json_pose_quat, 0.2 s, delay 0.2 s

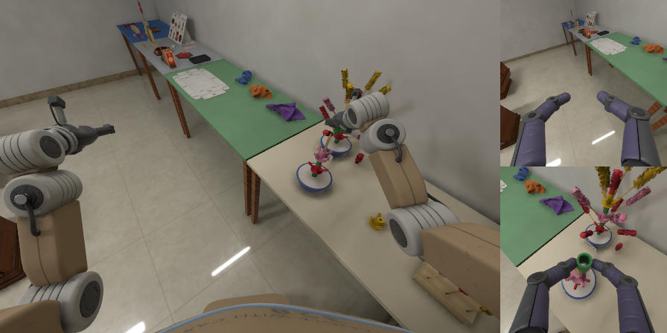R 612 -377 347, 66 -25 -70, -36 -93 0, 18, tips 0 -17 146, 0 18 146. L 565 380 433, 88 18 -44, 15 -98 -10, 41, tips 0 29 146, 0 -28 147. Base. Head -6 49. Camera 95 -8 761, 65 -7 -75, -10 -99 0
{"right": {"position": [0.612, -0.377, 0.347], "rotation": [0.070, 0.908, -0.166, 0.379], "gripper": 0.018, "thumb": [0.000, -0.017, 0.146], "index": [0.000, 0.018, 0.146]}, "left": {"position": [0.565, 0.380, 0.433], "rotation": [0.082, -0.849, -0.037, -0.521], "gripper": 0.041, "thumb": [0.000, 0.029, 0.146], "index": [0.000, -0.028, 0.147]}, "base": [0.000, 0.000, 0.000], "head": [-0.100, 0.849]}

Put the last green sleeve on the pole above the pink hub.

{"right": {"position": [0.622, -0.368, 0.345], "rotation": [0.072, 0.909, -0.166, 0.375], "gripper": 0.003, "thumb": [0.000, -0.014, 0.145], "index": [0.000, 0.015, 0.145]}, "left": {"rotation": [0.082, -0.848, -0.037, -0.522], "index": [0.000, -0.029, 0.147]}, "head": [-0.102, 0.850]}
